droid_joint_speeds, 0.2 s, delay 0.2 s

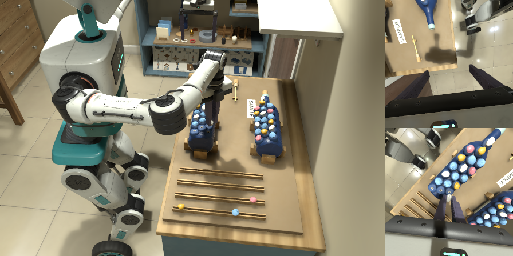R joints 101 26 -97 94 -80 87 -53, 468 -88 171, 0 0 -100, 87 50 0, 15. L joints 129 66 -116 99 106 -98 114, 431 383 253, 0 0 -100, -99 12 0, 128. Torso joints 340. Base. Camera 385 -976 988, 1 72 -69, 100 -1 0

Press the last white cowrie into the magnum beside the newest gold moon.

[-0.06, -0.09, -0.02, 0.04, -0.05, -0.07, 0.12, 1.00, 0.00, 0.00, 0.00, 0.00, 0.00, 0.00, 0.00, 0.00, 0.000, 0.000, 0.000, 0.00]
